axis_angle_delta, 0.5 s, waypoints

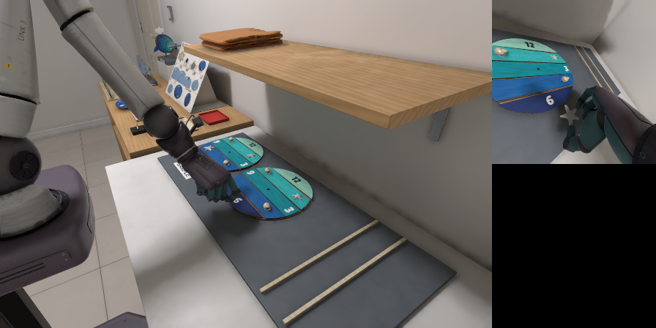R 426 -20 52, 1 0 -100, 59 -81 1, 23, tips 16 21 107, 17 72 108, 7 45 63, -10 43 56, -22 42 51. Base. Camera 224 -547 492, 41 75 -52, 86 -50 -4

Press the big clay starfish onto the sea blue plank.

position: 7.9 6.4 -1.1; rotation: 0.02 0.02 -1.00 17.1; gripper: 0.8; thumb: 0.1 1.4 -0.4; index: 0.2 -1.4 -0.5; middle: 0.0 0.0 0.0; ring: 0.0 0.0 0.0; little: 0.0 0.0 0.0
base: 0.0 0.0 0.0
